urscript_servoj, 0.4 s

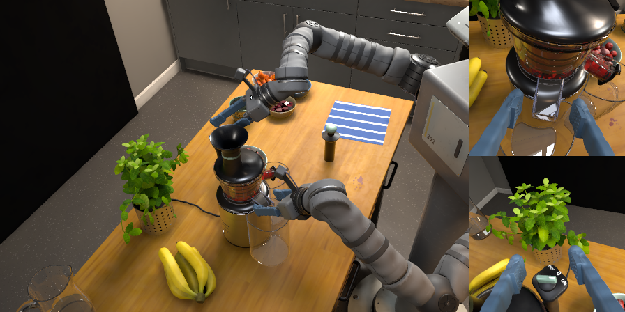R joints 111 34 -90 98 -159 104 45, 705 -185 350, 81 -21 -56, -25 -97 0, 56. L joints 60 22 -36 98 -139 98 -41, 624 3 212, 34 -69 -64, -90 -43 -1, 61. Camera 846 754 1119, -14 -72 -68, -96 27 -9
servoj([1.9334, 0.5881, -1.5792, 1.7056, -2.7772, 1.8217, 0.7781]) # right
rq_move(139) # right
servoj([1.0553, 0.3834, -0.6272, 1.7052, -2.4295, 1.7065, -0.7096]) # left
rq_move(129) # left

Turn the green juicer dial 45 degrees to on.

servoj([2.1826, 0.6964, -1.6708, 1.8325, -2.5861, 1.8540, 0.7581]) # right
rq_move(90) # right
servoj([1.1860, 0.4805, -0.5673, 1.7555, -2.3425, 1.8558, -0.7098]) # left
rq_move(91) # left
